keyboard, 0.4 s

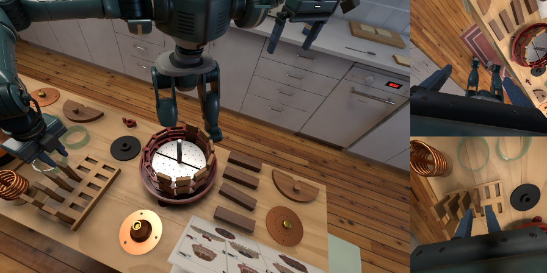R -354 497 266, -1 100 0, 37 0 93, 27. L 262 248 516, 0 100 0, -94 0 -34, 110. Base. Camera 653, 9 80 60, 99 -11 0

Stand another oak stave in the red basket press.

R> a7 f1 s2
